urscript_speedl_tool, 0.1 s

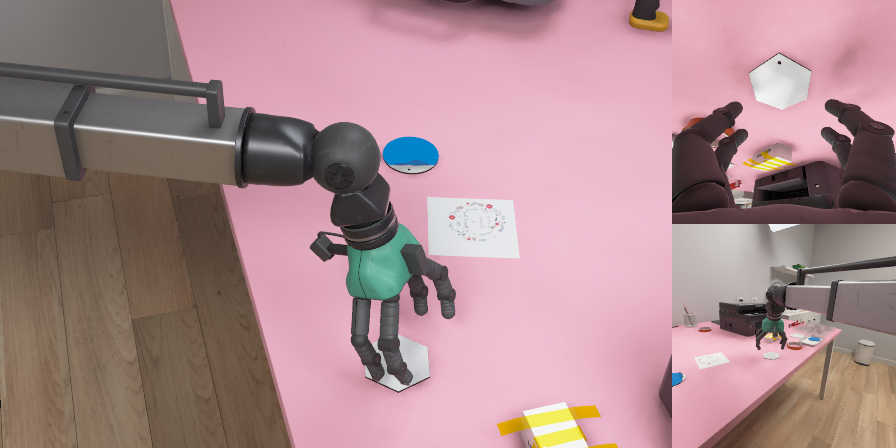R 94 925 768, 32 93 -18, 50 0 87, 92, tips 18 -54 147, 18 54 147, -18 54 147, -18 -54 147. Camera 976, 1 70 72, 100 -1 0

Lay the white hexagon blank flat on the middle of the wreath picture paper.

speedl(in_tool([0.004, 0.000, 0.009, 0.00, 0.00, 0.00]), a=5)
rq_move(69)
set_thumb([0.000, 0.000, 0.000])
set_index([0.000, 0.000, 0.000])
set_middle([0.000, 0.000, 0.000])
set_ring([0.000, 0.000, 0.000])
